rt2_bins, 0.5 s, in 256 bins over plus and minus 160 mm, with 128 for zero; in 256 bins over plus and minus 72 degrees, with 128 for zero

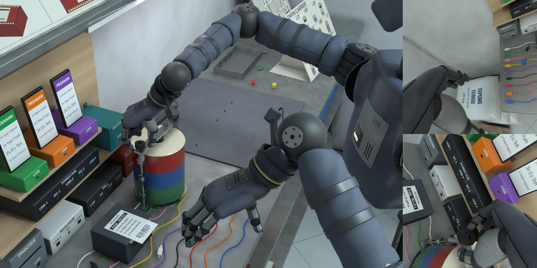R 631 -196 227, -4 -14 -99, 100 4 -5, 22, tips 15 22 124, 15 73 126, 7 45 69, -10 40 61, -22 40 54. L 475 270 375, 0 0 -100, -100 0 0, 96, tips 15 12 123, 21 -106 124, 4 -106 125, -13 -107 122, -28 -104 102. Base. Camera 575 861 973, -8 -82 -56, -100 9 2

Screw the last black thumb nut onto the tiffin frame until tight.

0 128 128 129 135 137 209 200 128 128 128 128 127 128 127 128 131 128 127 130 128 128 129 128 128 128 128 128 128 0 128 128 128 128 128 128 128 128 128 128 128 128 128 128 128 128 128 128
